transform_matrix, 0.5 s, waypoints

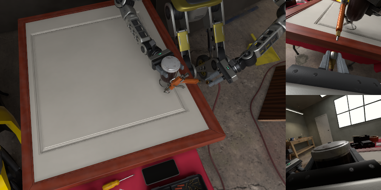R 407 -346 179, 96 24 15, 25 -97 0, 75. L 431 -155 48, 2 -87 -50, -100 -3 0, 22. Camera 1021 -669 992, -54 16 -83, 30 95 -1
right matrix: -0.143 0.247 0.958 0.407 -0.036 -0.969 0.245 -0.346 0.989 0.001 0.148 0.179; gripper: 0.075
left matrix: 0.017 -1.000 0.024 0.431 -0.500 -0.029 -0.866 -0.155 0.866 0.003 -0.500 0.048; gripper: 0.022

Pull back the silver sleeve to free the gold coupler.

right matrix: -0.153 0.074 0.985 0.411 -0.012 -0.997 0.073 -0.418 0.988 0.000 0.154 0.192; gripper: 0.065
left matrix: 0.010 -1.000 0.014 0.421 -0.609 -0.018 -0.793 -0.225 0.793 -0.001 -0.609 0.092; gripper: 0.000
